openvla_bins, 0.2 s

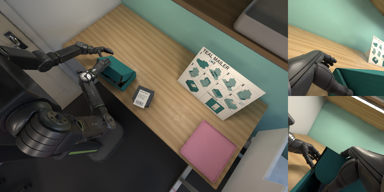R -277 -209 925, 10 -19 98, 55 -81 -21, 81, tips 13 -10 103, 18 83 106, 3 88 105, -11 84 102, -23 88 86. L -271 -297 1022, 71 69 15, -64 72 -26, 76, tips 18 4 105, 18 -85 106, 4 -85 105, -11 -85 102, -23 -85 87. Base. Camera 1736, 1 -34 -94

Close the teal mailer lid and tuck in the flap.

129 128 125 125 121 128 207 128 128 128 128 128 128 128 128 128 128 128 128 128 128 128 128 128 128 128 128 128 194 128 128 128 128 128 128 128 128 128 128 128 128 128 128 128 128 128 128
